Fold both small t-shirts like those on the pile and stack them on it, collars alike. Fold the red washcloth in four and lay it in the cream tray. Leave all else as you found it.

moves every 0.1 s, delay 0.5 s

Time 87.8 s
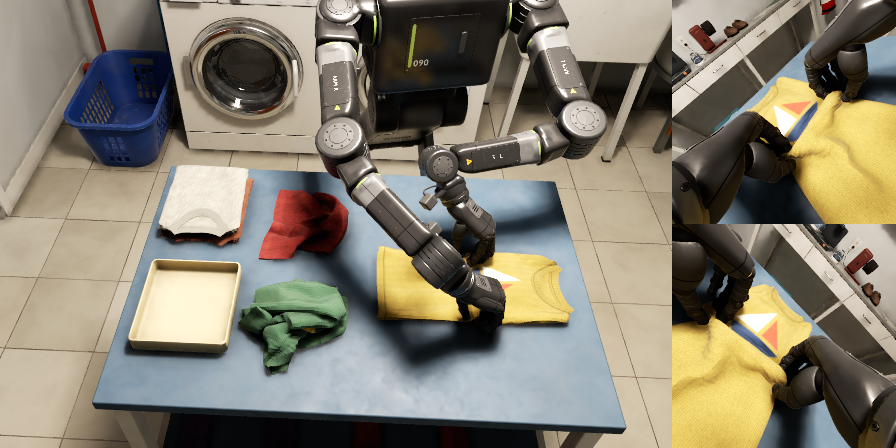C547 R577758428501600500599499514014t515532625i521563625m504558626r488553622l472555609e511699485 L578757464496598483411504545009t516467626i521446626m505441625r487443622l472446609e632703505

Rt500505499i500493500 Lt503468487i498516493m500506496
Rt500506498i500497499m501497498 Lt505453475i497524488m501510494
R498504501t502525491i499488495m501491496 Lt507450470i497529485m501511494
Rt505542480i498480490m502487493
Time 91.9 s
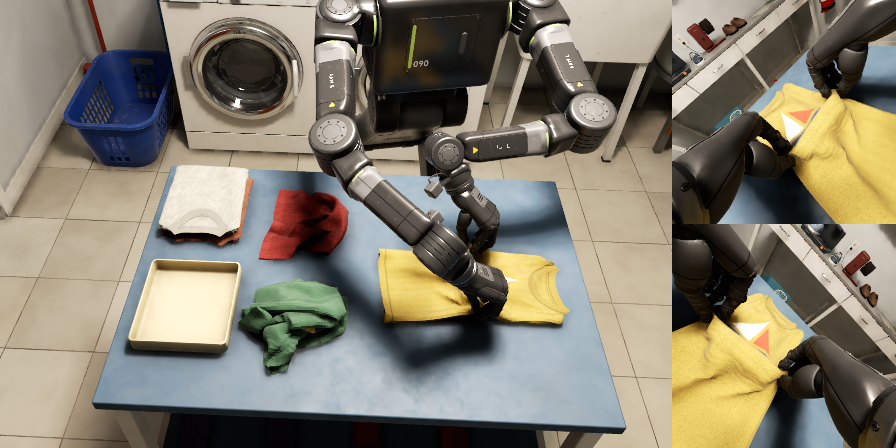C547 R576746428500600500599500514000t513545624i522557626m503551628r488547622l473549609e507695484 L578746464493599485411500545001t517464625i522447626m507447625r487453621l472451609e634693503

R501471501500499500500 L500471501e499466499
R500471501 L500471501e501466501
R500471501 L501471501e499467502
R500471501 L501472501e500466504
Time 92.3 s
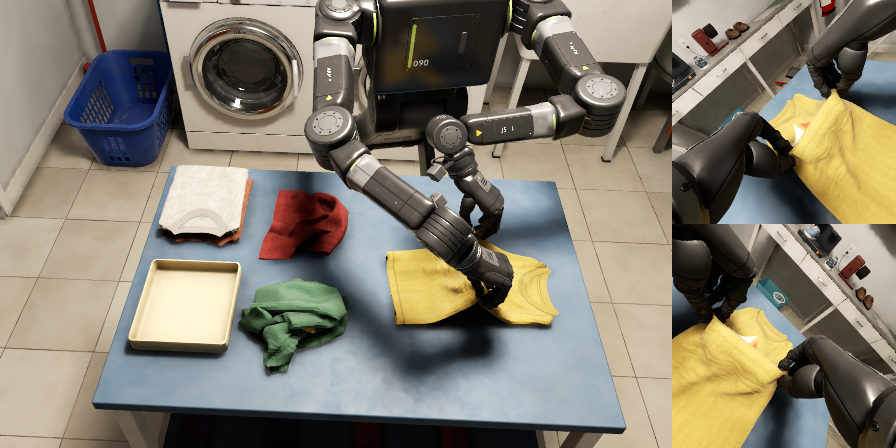C547 R576737428500600500599500514000t513545624i522557626m503552628r488547622l473549609e506690483 L578736464493599485411500545001t517464625i522447626m507447625r487453621l472451609e634681501

R500472502e503491500 L501472501e499466505
R500472502e502483498 L500472501e498466506
R500473502501501501500 L501472501501501500500e497468507
R499471500 L501471500e498470508
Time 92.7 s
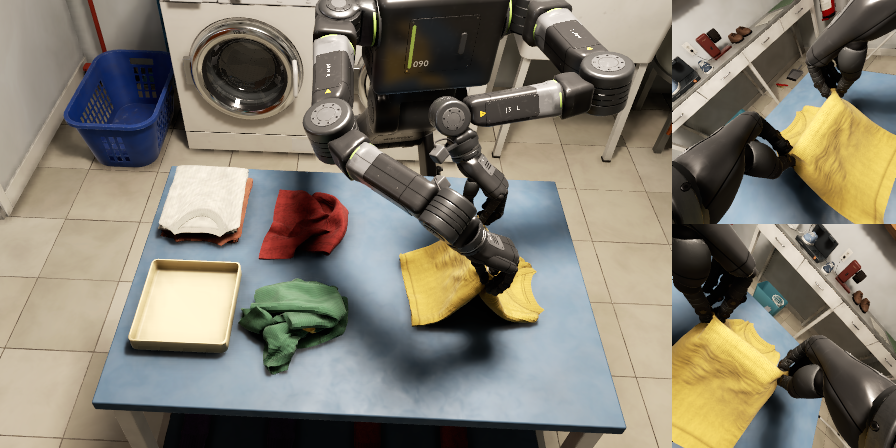C547 R576726428500600500599500515000t513546623i522557626m503552628r488547622l473549609e505685482 L578726464493599485411500545001t517464625i522447626m507447625r487453621l472451609e634668501

R500471501501501500500 L502471501501501500500e499474508
R499472502501501500500 L502472501501501500500e500475509
R497472501502504500500 L504472501501504500500e502473511
R493474502502507501500 L506473500501508499500e508476512
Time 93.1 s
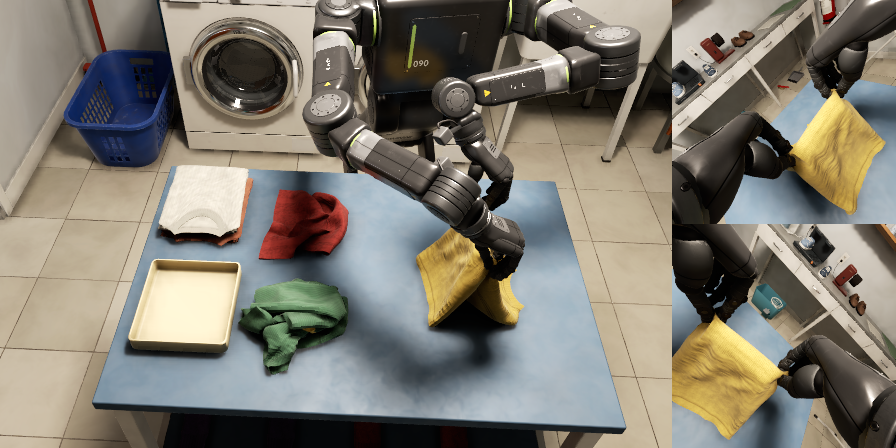C547 R576715428500600500599500514000t513546623i522557626m503552628r488547622l473549609e506678481 L578715464493599485411500545001t517464625i522447626m507447625r487453621l472451609e633655504

R490477503503511500500 L507477500501511499500
R488481504503513500500 L508481500501513499500
R487484504503515500500 L508484499501515500500
R487486504502515500500 L509487498501515500500
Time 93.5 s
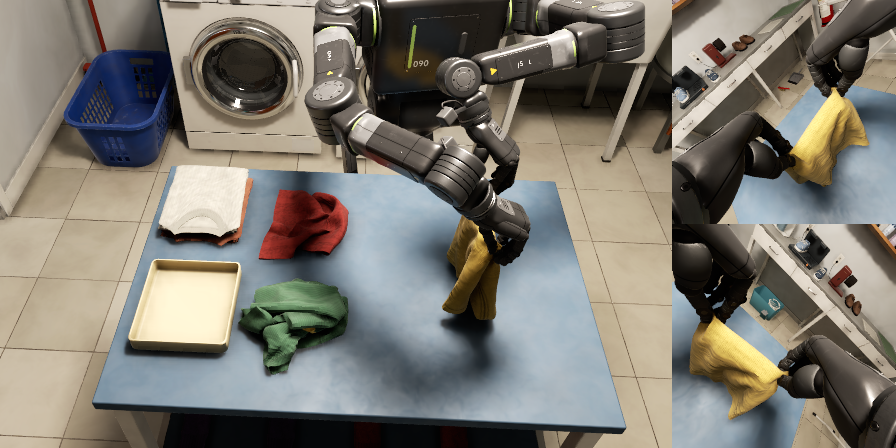C547 R575705428500600502599500512000t513546623i522557626m503552628r488547622l473549609e507672481 L579705464493599487412500548001t517464625i522447626m507447625r487453621l472451609e633644507

R488488505502515500500 L508489497501515499500
R488489506502514500500 L508489497500515499500
R489490507502514500500 L507490497500515500500
R489491507501515500500 L507490497500514500500
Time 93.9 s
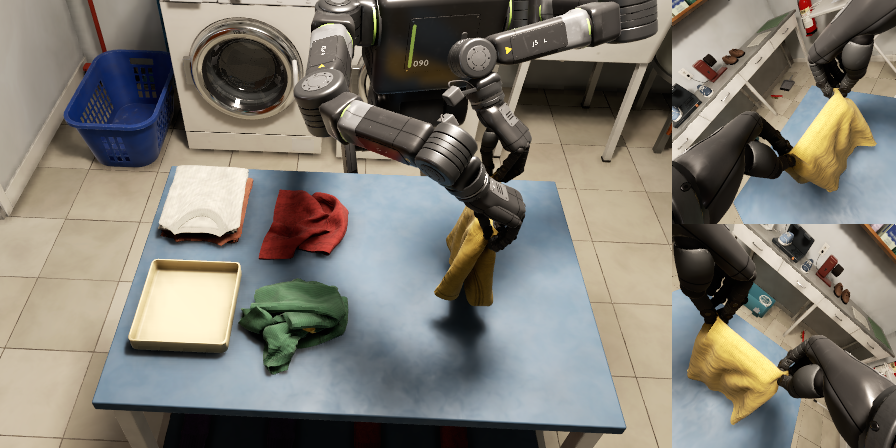C547 R571697429500600506600500495000t512546623i522557626m502552628r488547622l473549609e500669482 L582697464492599489421500562001t517463625i522447626m507447625r487453621l472451609e639639511

R490491507501515500500 L506491496501514500500i496531483
R489491508501515499500 L505492496501515499500
R489492508501515499500 L505492495500515500500
R489493509500515500500 L504492495500514500500
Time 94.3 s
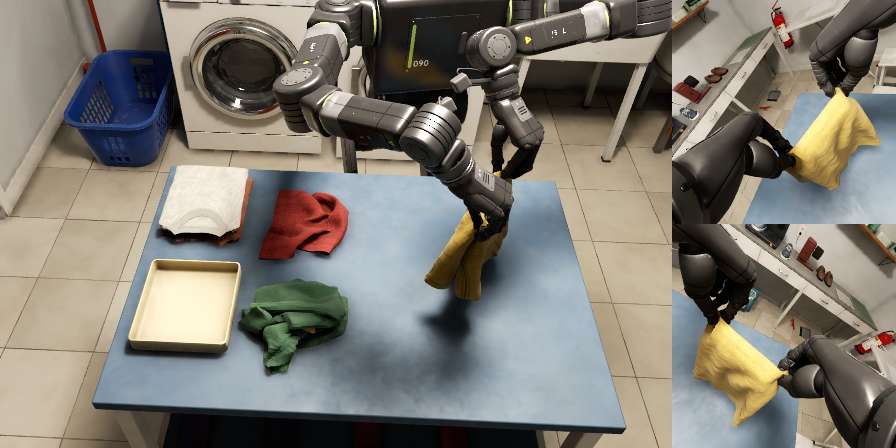C547 R566693431502600509596500473000t512546623i522557626m502553628r488547622l473549609e491669484 L585693462490599492437500578001t517463625i522447626m507447625r487453621l472451609e647639514

R490493509500515500500 L504493495500514500500
R491492509500515500500e483490508 L503493495500514500500
R491493509501515500500 L503494494500514500500
R491493509501515500500 L502494493500515500500
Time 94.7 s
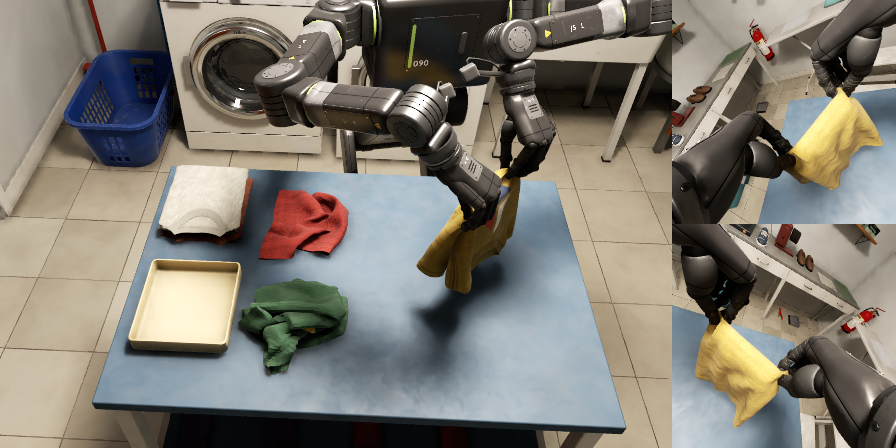C547 R562690434505600509590500456000t512546623i522557626m502553628r488547622l473549609e482667486 L586690460490599495451500587001t518463625i522446627m507447625r487453621l472451609e652640516

R491495510501514500500 L502496493500515500500
R492495510500514500500 L501496493499515500500
R493496509500513500500 L501496494499513500500
R495497508500511500500 L501497496500510500500
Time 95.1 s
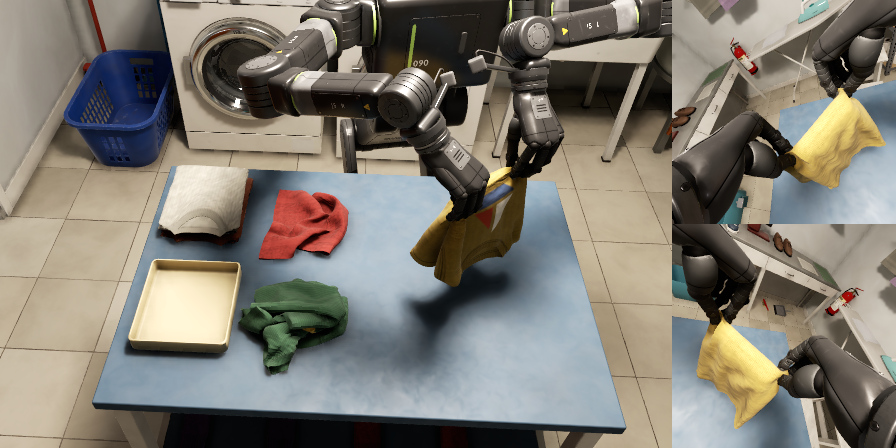C547 R558688437506599508579500439000t512546623i522557626m502552628r488547622l473549609e475664489 L587688458490599497469500595001t518462625i522446627m507447625r487453621l472451609e657642517

R496498506500509500500 L501497497500508500500
R497498505500506500500 L500498498500506500500
L500499499
hold
